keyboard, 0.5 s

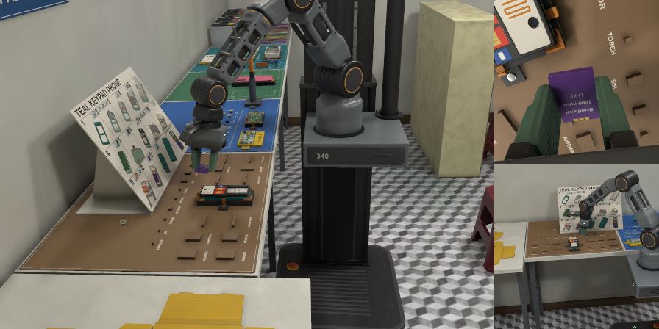R -141 512 1147, -15 98 -10, -96 -12 24, 33. Base. Camera 580, -3 41 91, 100 6 0

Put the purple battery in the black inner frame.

> d43 f2 s40 i6 q56 x4
